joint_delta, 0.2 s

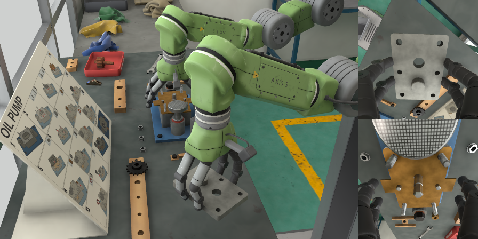R joints -19 -12 76 44 104 148 133, 490 -122 64, 0 -27 -96, 100 1 0, 126, tips 18 -74 146, 18 74 147, -18 74 146, -18 -74 146. L joints 16 -21 87 49 67 -156 -94, 467 308 108, 0 0 -100, 82 57 0, 78, tips 19 47 147, 18 -46 147, -18 -46 147, -18 47 147. Torso joints 825. Base. Camera 584 834 606, -10 -84 -54, -99 12 -2

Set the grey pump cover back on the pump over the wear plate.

R514493510510518508487500t500500500i500500500m500500500r500500500 L500499503499501499501485t500475497i500537492m500542490r500455490 B500500500
